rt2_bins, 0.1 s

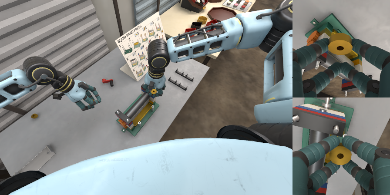R 383 -107 211, 0 0 -100, -58 -81 0, 2, tips 19 -9 131, 19 9 131, -19 9 131, -19 -9 130. L 385 169 217, -4 -32 -95, 100 1 -5, 21, tips 19 18 130, 19 -20 130, -19 -5 130, -19 5 130. Base. Camera 117 -12 674, 46 -10 -88, -21 -98 0

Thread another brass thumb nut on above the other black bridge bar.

0 128 128 128 128 128 128 251 128 128 128 128 128 128 128 128 128 128 128 128 121 111 127 124 126 115 240 128 128 128 128 128 128 128 128 128 128 128 128 128 128 128
